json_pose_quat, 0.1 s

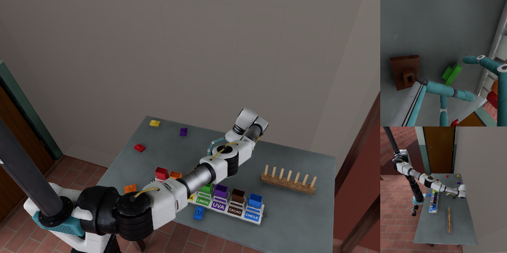R 570 -359 12, -37 44 -82, -52 63 58, 92, tips 0 53 154, 45 26 199, -45 26 199. Base. Camera -283 -494 1131, 68 21 -70, 21 -97 -8
{"arm": {"position": [0.570, -0.359, 0.012], "rotation": [0.103, 0.323, -0.897, -0.284], "gripper": 0.092, "thumb": [0.000, 0.053, 0.154], "index": [0.045, 0.026, 0.199], "middle": [-0.045, 0.026, 0.199]}, "base": [0.000, 0.000, 0.000]}

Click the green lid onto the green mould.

{"arm": {"gripper": 0.079, "thumb": [0.000, 0.054, 0.154], "index": [0.036, 0.021, 0.199], "middle": [-0.036, 0.021, 0.199]}}
